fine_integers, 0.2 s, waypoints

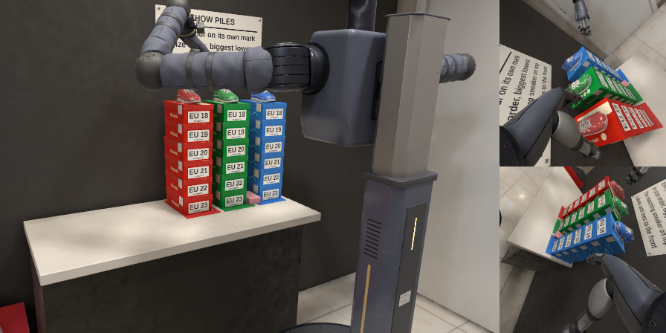R 438 -360 345, 31 -20 -93, 42 90 -5, 96, tips 15 -25 116, 21 118 116, 4 120 117, -12 120 113, -28 115 94. L 561 200 482, 28 9 -96, -15 99 5, 96, tips 15 10 124, 21 -103 125, 4 -105 125, -13 -105 122, -27 -100 104. Base. Camera -664 855 508, 78 -57 -23, -58 -81 4
43765,-36008,34459,5906,27153,-1878,9600,1506,-2504,11555,2070,11831,11649,412,11957,11716,-1218,11990,11328,-2770,11533,9393,56082,19995,48191,-2004,28434,1056,9600,1461,992,12358,2119,-10294,12509,372,-10451,12539,-1263,-10473,12192,-2699,-10015,10410,0,0,0

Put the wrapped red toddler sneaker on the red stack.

43802,-36039,34451,5912,27156,-1893,9569,1412,-2547,11573,2074,11810,11693,420,11912,11775,-1206,11932,11395,-2787,11633,9342,50670,20794,48581,-3563,28181,1568,9600,1467,1035,12345,2114,-10420,12475,378,-10484,12534,-1257,-10501,12186,-2701,-10040,10398,2,2,-1
